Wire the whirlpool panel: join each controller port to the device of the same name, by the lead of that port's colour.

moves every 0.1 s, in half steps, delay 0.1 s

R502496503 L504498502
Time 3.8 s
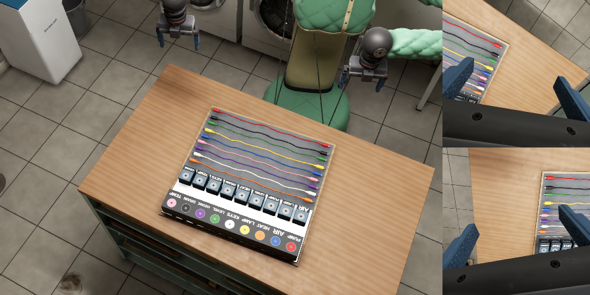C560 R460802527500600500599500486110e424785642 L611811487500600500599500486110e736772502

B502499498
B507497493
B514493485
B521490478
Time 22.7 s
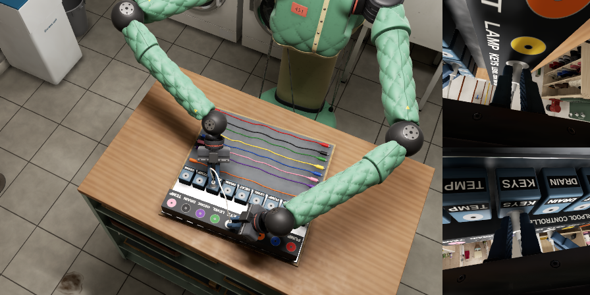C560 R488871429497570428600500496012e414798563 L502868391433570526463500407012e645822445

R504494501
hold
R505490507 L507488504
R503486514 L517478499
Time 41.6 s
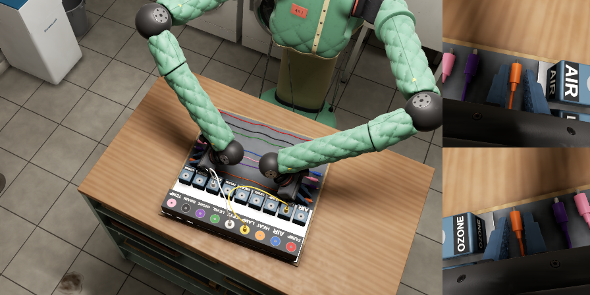C560 R468883460435571527539500592021e444769530 L573883417565571472460500408021e647780446

hold
hold
R500502503501500501479 L501502501500500500479
hold
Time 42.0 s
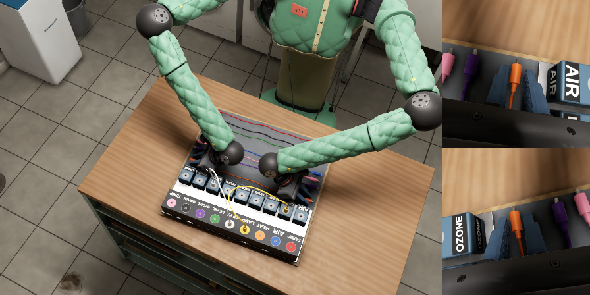C560 R468883460435571527539500592021e444770529 L573883417565571472460500408021e646780446

R499502501
hold
hold
hold
R500488500499500499500 L503482500e494496500
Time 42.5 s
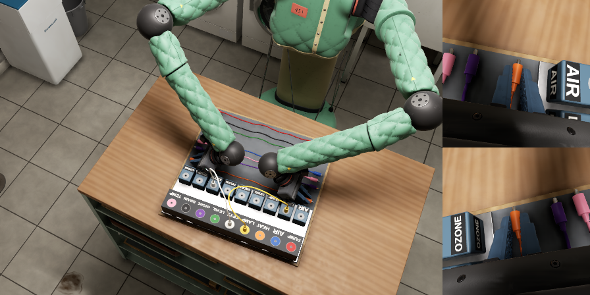C560 R468883460435570528539500592012e444770529 L573883417565570472460500408012e646780446

R503470500496502499500 L503458500502500504500e503482503
R508446500490506493500 L500424500505500510500e521466506
R516432501484510491500 L500406503508498515500e536462508
R520432499478514485500 L500400500509498522500
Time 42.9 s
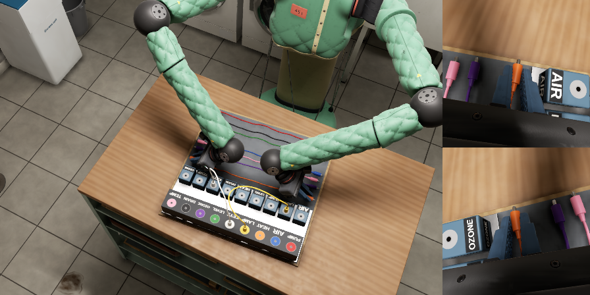C560 R469877459438574526541503591012e443766531 L573874416562574473460500408012e649775446

R524438495474518484500 L496406496510500528500
R525450493471520481500e477492528 L494420489513500531500
R528456490471520481500 L492428485513500531500
R529460489469520480500 L494434480513498531500
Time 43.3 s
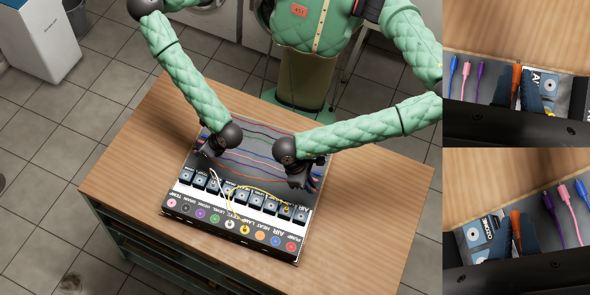C560 R474865458450585518553514583012e437761540 L572855415546587480460500408012e663767449

R531464490472520480500 L489436479513498531500
R534464490471520481500 L488436475513500531500e531506504
R536466487471520481500 L485438472513500531500e524508503
R539470484469520480500 L482444467513500531500e516514501
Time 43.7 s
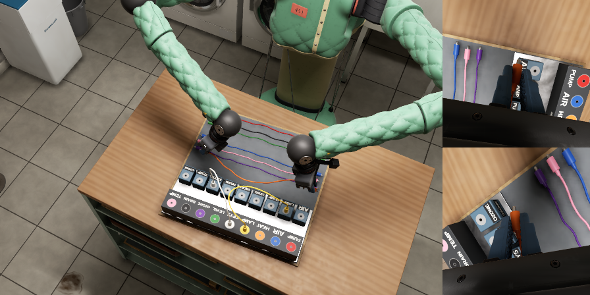C560 R481858456463593506567522571012e431760547 L569843410526596488461500408012e674767451

R539472481469520480500 L480450463513500531500e508522497
R539478481471518481500 L476458459513500531500e503526494
R540480480471518481500 L473464456513500531500e493530490
R540484477469520480500 L470472453513500531500e487536488
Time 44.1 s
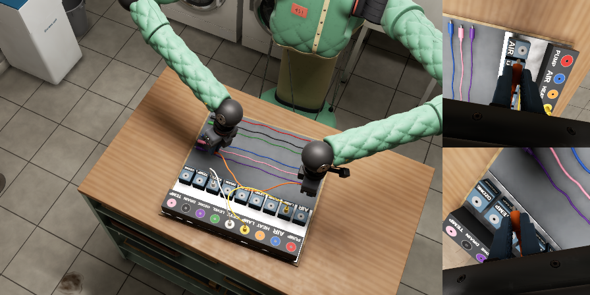C560 R489853451476597490579526555012e428760552 L565833401504600498461500408012e680769452

R541486476471520481500 L467480453513498531500e480538487
R541488473471520481500 L461488453511498532500
R540492471469518480500e498526490 L458496454511500532500
R537496469469518480500e498524490 L457506458513500531500
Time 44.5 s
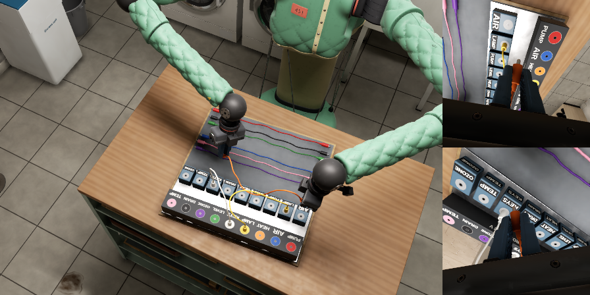C560 R498851445486595472590524537012e426763553 L557830391482598507462500408012e679775450

R537496466469520480500 L455512461513500531500
R533500465471520481500 L455522466511498529500
R531502463471518481500 L454526471510498531500
R530506465470518483500 L452534478511500532500
